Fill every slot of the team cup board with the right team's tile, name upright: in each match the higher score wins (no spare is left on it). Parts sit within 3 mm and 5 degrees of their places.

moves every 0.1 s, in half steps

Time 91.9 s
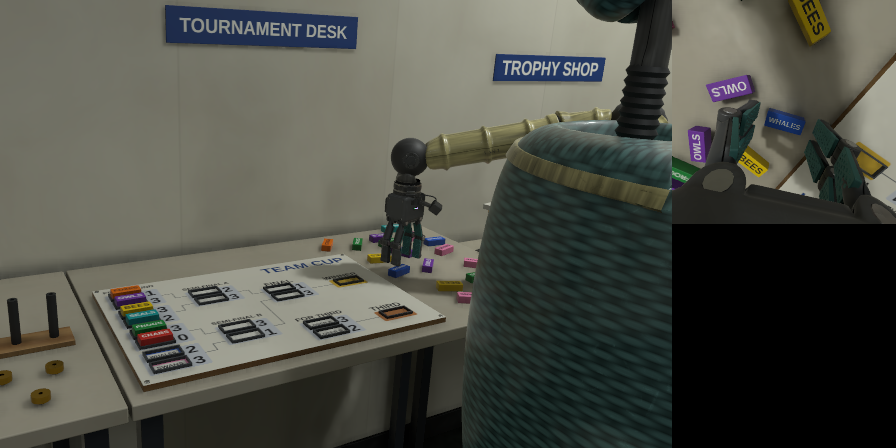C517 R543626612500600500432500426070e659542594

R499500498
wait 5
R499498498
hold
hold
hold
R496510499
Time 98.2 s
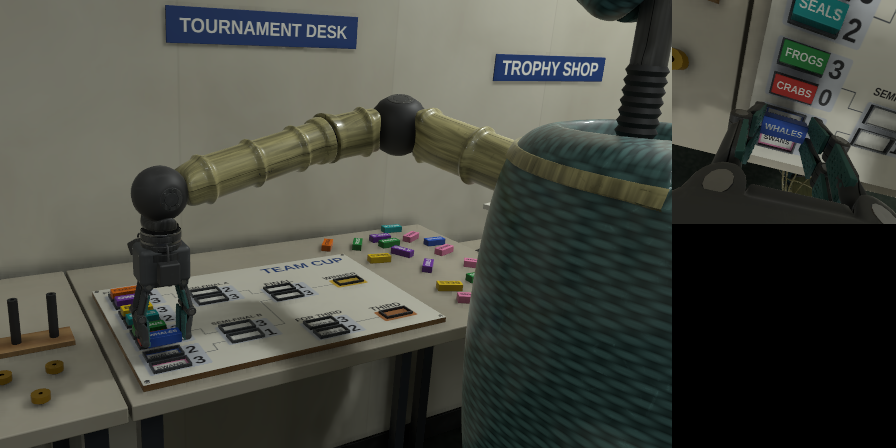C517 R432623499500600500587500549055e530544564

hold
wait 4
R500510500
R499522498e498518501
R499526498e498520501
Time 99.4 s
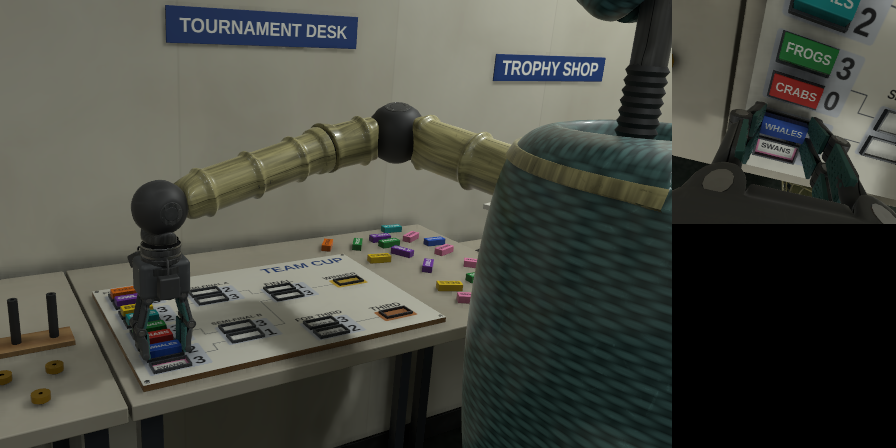C517 R432629498500600500587500549055e529548564

R500502500
hold
hold
R500502500500500500515
hold
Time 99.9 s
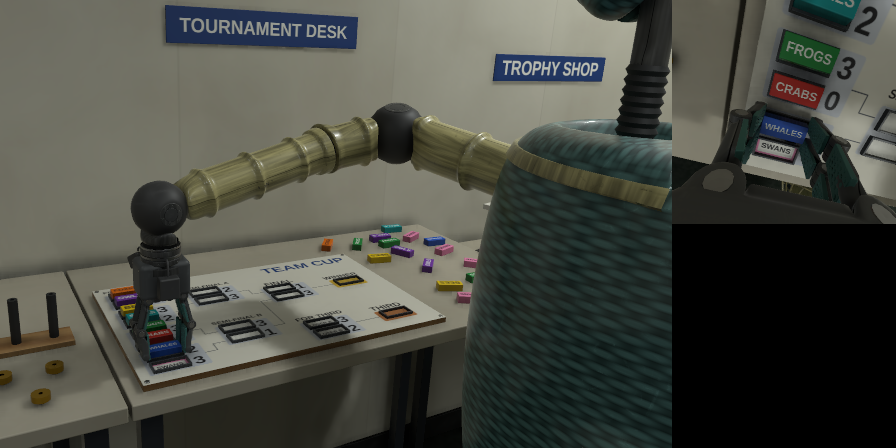C517 R432629498500600500587500549060e529548564

R500500500
hold
hold
hold
R500490500
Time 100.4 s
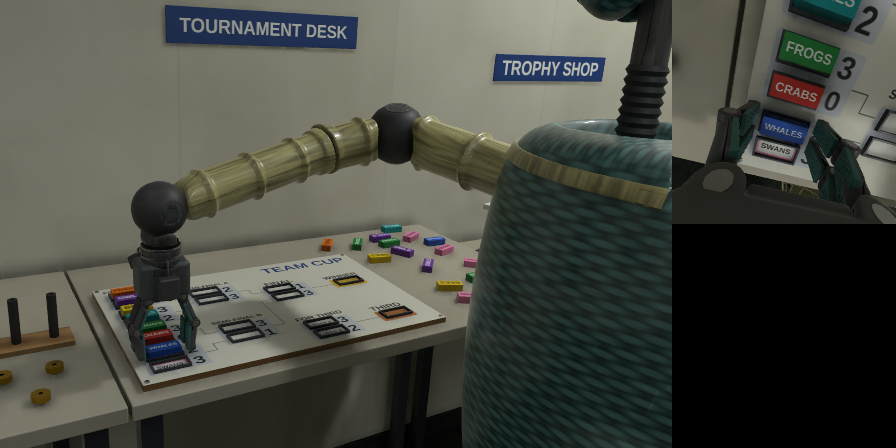C517 R432630499500600500587500549070e529548564

R500480500
R502468500
R510464502
R528470513500502500500
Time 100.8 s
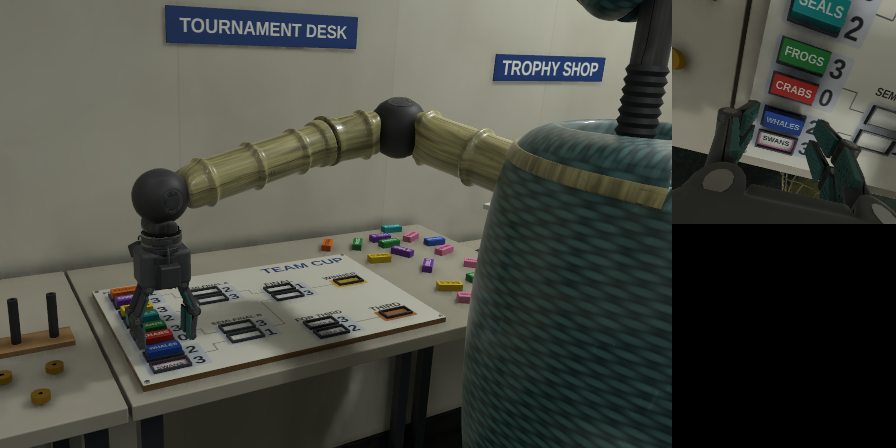C517 R432623499500600500587500549070e530545565

R547480526500504500500
R572490541500508500500
R594498552500510500500
R611500560500510500500
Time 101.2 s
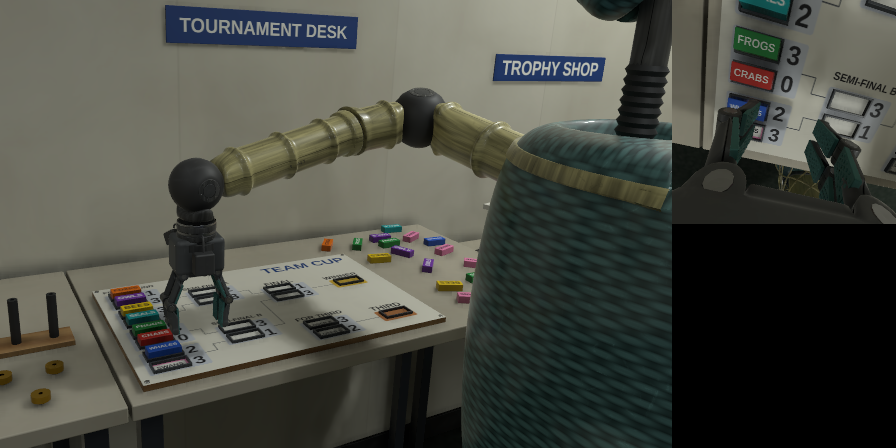C517 R447621507499600500589500545070e543541575

R617500562500512498500
R617498562499512498500e610496562
R617500562499512498500e619500560
R618502564500512498500e621498553
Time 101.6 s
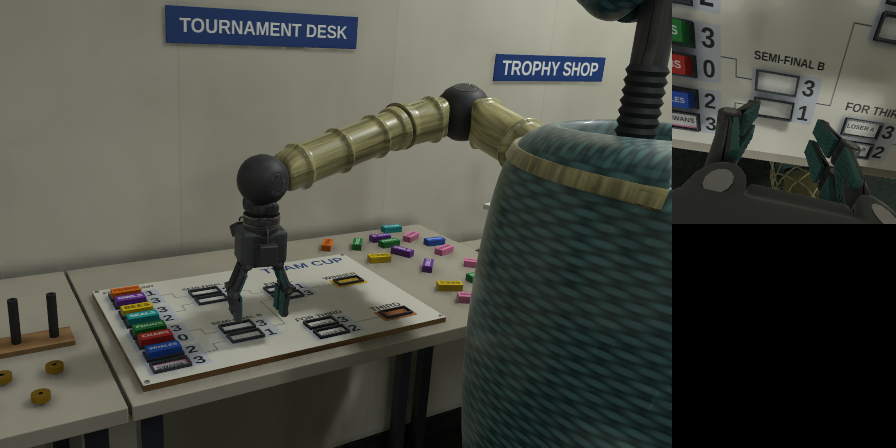C517 R472621520499600500593501537070e568539589

R618500562500512498500
R617500562499512498500
R617500562499512498500
R618500564500512498500e640508526
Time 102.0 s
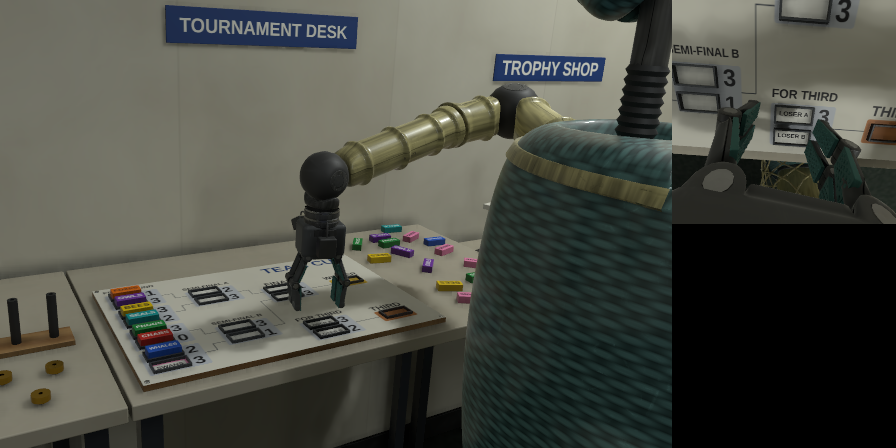C517 R498621533499600500596501528070e597538598

R616500564500512498500e644514519
R616500564500512498500e646512509
R618500562501512496500e646510499
R618500562501512496500e650518492
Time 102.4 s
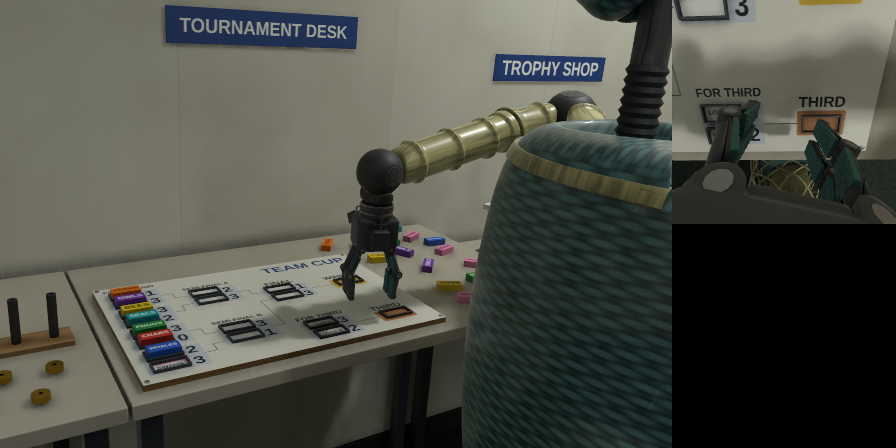C517 R523621547499600500598501520070e629541600

R617500562500512498500
R616500564500512498500
R616500564500512498500
R616502564500512498500e650540451
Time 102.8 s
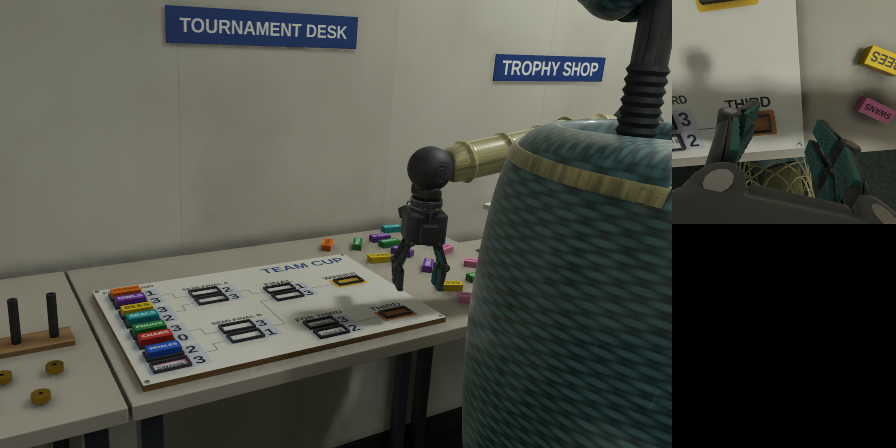C517 R545621559499600500599501512070e663546594

R617504562500510498500
R607508558500510498500
R592512552500510498500
R567514537500508498500
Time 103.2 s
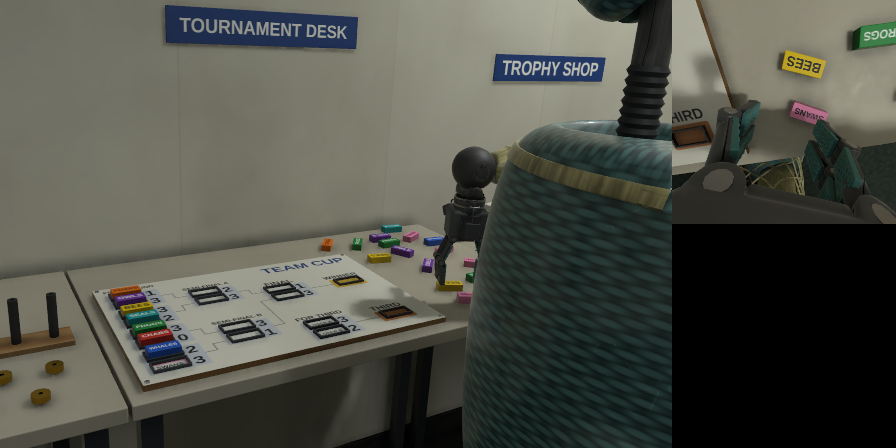C517 R569622571499600500600501504070e691556581

R543514525
R521514514
R507512506500502498500
R500506500
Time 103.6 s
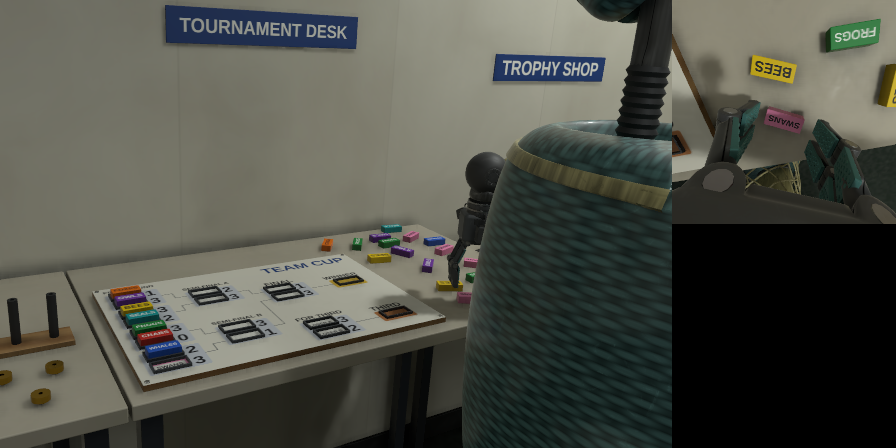C517 R578626576499600499600501501070e698559577

hold
hold
R500500500
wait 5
R497498497
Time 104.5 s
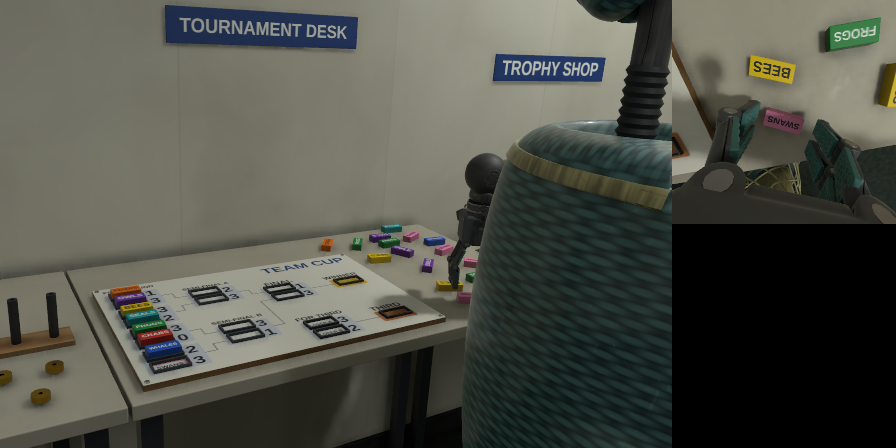C517 R578626576500600500600500501070e697559577

hold
R498500500
hold
hold
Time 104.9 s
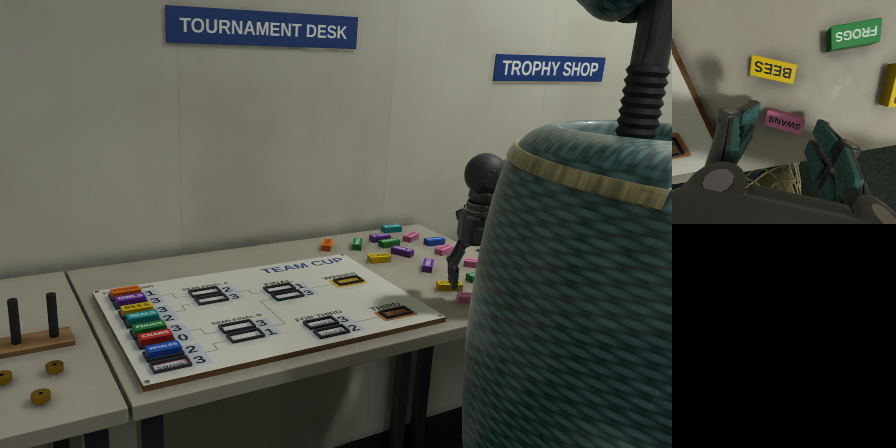C517 R578626576500600500600500501070e697558577

R500510498
R500522498
R500526500
R500524500
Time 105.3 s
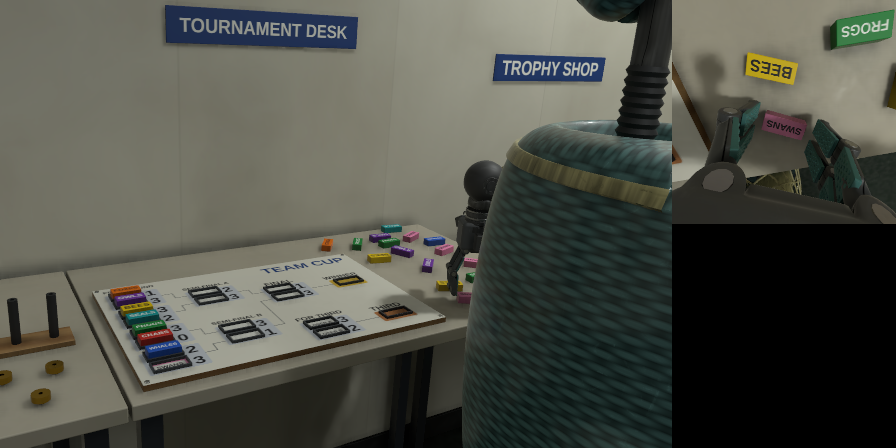C517 R578631576500600500600500501070e697559577

R500516498
R500510498
hold
hold
